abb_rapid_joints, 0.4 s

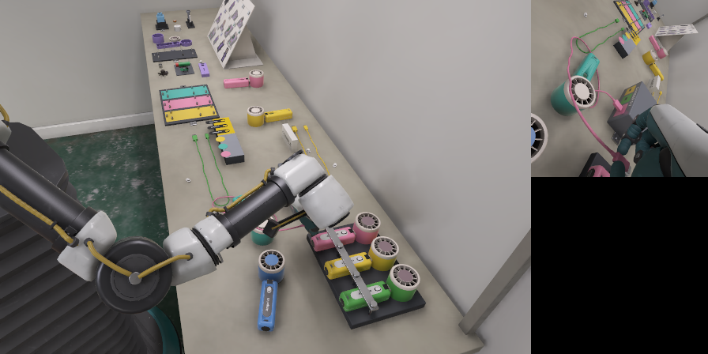R joints 18 47 80 78 -76 -78, 487 -455 106, 25 -9 -96, 43 90 3, 2, tips 18 34 106, 18 58 108, 7 45 63, -10 43 57, -22 42 51. Torso joints 410. Base. Camera 20 -756 729, 55 51 -66, 69 -72 1
MoveAbsJ [18.1,46.7,80.0,77.6,-75.5,-78.0], vmax, fine, tool0;
g_MoveTo 1.9;
Set_thumb [17.7,34.4,106.3];
Set_index [18.4,57.5,107.7];
Set_middle [6.7,45.1,63.2];
Set_ring [-9.8,43.3,56.7];
Set_little [-21.6,41.7,51.5];
Set_torso [410.3];
Set_base [0.0,0.0,0.0];

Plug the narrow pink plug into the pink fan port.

MoveAbsJ [16.6,43.8,76.6,76.2,-73.1,-81.0], vmax, fine, tool0;
g_MoveTo 0.3;
Set_thumb [17.8,38.5,104.4];
Set_index [19.1,53.2,104.8];
Set_middle [6.7,45.2,63.1];
Set_ring [-9.9,43.3,56.7];
Set_little [-21.2,41.7,51.5];
Set_base [0.1,0.2,0.0];
